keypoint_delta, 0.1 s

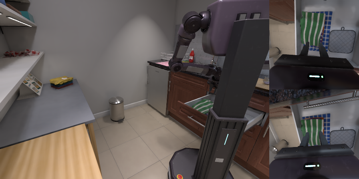R 825 481 1131, 1 97 24, 46 21 -87, 34. L 690 479 1058, 16 94 32, 46 21 -86, 34. Base. Camera 1356, -1 39 92, 100 2 0

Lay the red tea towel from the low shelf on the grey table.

R500487500500501500500501500 L500488500499501499499501499 B500500500
